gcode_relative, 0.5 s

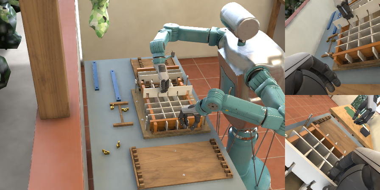R 499 -14 921, 0 0 -100, -1 100 0, 0, tips 15 39 124, 24 53 125, 6 53 124. L 469 348 968, 0 0 -100, -64 77 0, 16, tips 15 -31 124, 23 -62 126, 6 -62 126. Base. Camera 885 1473 1933, -15 -81 -56, -99 17 2

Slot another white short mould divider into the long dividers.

T1 G91 G1 X0.1 Y0.1 Z-34.2 A0.0 B0.5 C0.0 S0.0
T2 G91 G1 X0.0 Y0.0 Z0.0 A0.0 B0.0 C0.0 S15.8
